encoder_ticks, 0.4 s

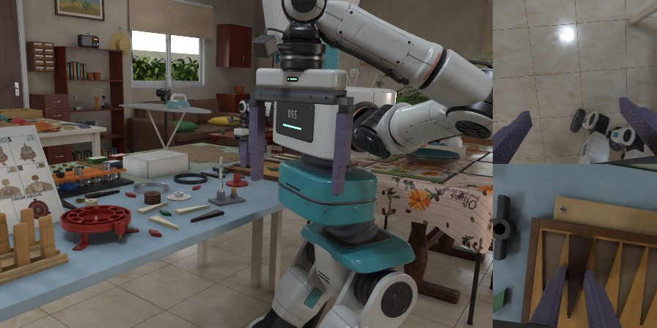R joints 99 125 -92 51 83 -90 -15, -49 -801 32, 0 0 -100, -86 -51 0, 26. L joints 144 74 -113 102 -70 116 -116, 360 420 271, 0 0 -100, 56 -83 0, 128. Torso joints 292. Base. Camera 680 1008 427, -37 -91 -20, -93 37 3
3170,3473,997,2624,2996,1021,1873,26,3681,2892,767,3203,1256,3363,724,128,292,0,0,2048

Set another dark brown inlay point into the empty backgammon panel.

3151,3481,1023,2641,2997,1006,1880,7,3681,2892,767,3203,1256,3363,723,128,292,0,0,2048
